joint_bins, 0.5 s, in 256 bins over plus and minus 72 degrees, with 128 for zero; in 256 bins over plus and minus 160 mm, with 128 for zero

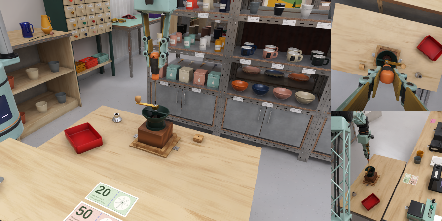R joints -19 34 96 0 50 103, 773 262 1164, 0 0 -100, -99 -11 0, 31. Torso joints 226. Base. Camera 1168 -457 1417, -38 78 -49, 89 45 2

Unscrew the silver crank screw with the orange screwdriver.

128 128 129 128 127 72 32 128 128 128 128
